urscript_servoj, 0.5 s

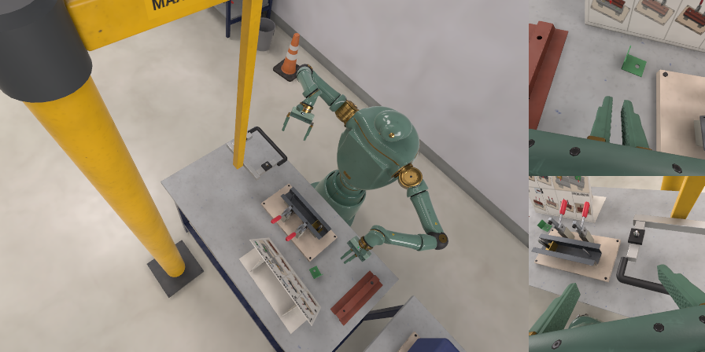R joints 138 74 -91 126 -103 88 1, 450 -251 349, 58 34 -74, 51 -86 0, 106. L joints 68 75 -63 120 72 -74 -108, 539 365 102, 64 1 -77, 1 -100 0, 14. Torso joints 281. Base. Camera 1209 322 1566, -35 -33 -88, -82 57 12
servoj([2.4160, 1.2833, -1.5881, 2.1952, -1.8014, 1.5410, 0.0177]) # right
rq_move(10) # right
servoj([1.1888, 1.3152, -1.1081, 2.0968, 1.2607, -1.2943, -1.8900]) # left
rq_move(223) # left
set_torso([0.281])
set_base([0.000, 0.000, 0.0000])

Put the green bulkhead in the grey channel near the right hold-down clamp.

servoj([2.4160, 1.2851, -1.5884, 2.1946, -1.8007, 1.5416, 0.0153]) # right
servoj([1.1892, 1.3146, -1.1080, 2.0986, 1.2598, -1.2963, -1.8875]) # left
set_base([0.017, 0.085, -0.1611])
